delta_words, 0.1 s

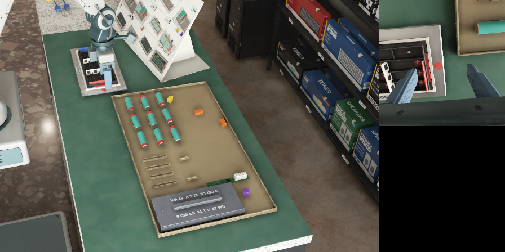R -226 1042 1433, 1 100 0, 29 0 -96, 75. Base. Camera 1105, 2 65 76, 100 -4 0

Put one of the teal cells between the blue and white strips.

R right 39 up 4 near 33 tipaway 0 B500500500
